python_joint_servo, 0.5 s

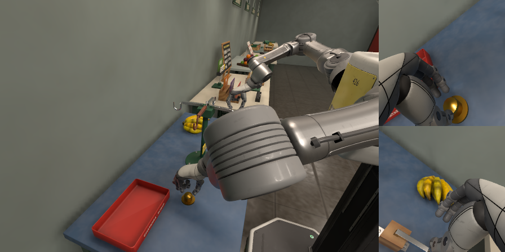R joints 59 94 -70 128 -125 52 -114, 492 -344 190, 0 0 -100, 100 -1 0, 36, tips 14 25 134, 26 77 135, 7 77 135, -10 43 71. L joints 77 60 -122 122 11 -56 121, 561 217 54, 0 0 -100, -100 0 0, 30, tips 15 -27 133, 26 -72 135, 7 -74 134, -11 -47 60. Torso joints 710. Base. Camera 387 704 616, 30 -82 -48, -93 -36 3
right.servo_j([1.025, 1.642, -1.216, 2.238, -2.190, 0.913, -1.997])
right.gripper.move(0.036)
right.move_thumb(0.014, 0.025, 0.134)
right.move_index(0.026, 0.077, 0.135)
right.move_middle(0.007, 0.077, 0.135)
right.move_ring(-0.010, 0.043, 0.071)
left.servo_j([1.352, 1.055, -2.129, 2.137, 0.185, -0.979, 2.106])
left.gripper.move(0.030)
left.move_thumb(0.015, -0.027, 0.133)
left.move_index(0.026, -0.072, 0.135)
left.move_middle(0.007, -0.074, 0.134)
left.move_ring(-0.011, -0.047, 0.060)
torso.move(0.710)
base.move(0.000, 0.000, 0.000)

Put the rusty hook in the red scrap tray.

right.servo_j([1.026, 1.642, -1.216, 2.238, -2.189, 0.913, -1.997])
left.servo_j([1.615, 1.194, -2.138, 2.329, 0.424, -0.985, 1.980])
left.gripper.move(0.033)
left.move_thumb(0.015, -0.026, 0.134)
left.move_index(0.025, -0.075, 0.136)
left.move_middle(0.007, -0.075, 0.135)
left.move_ring(-0.011, -0.044, 0.069)
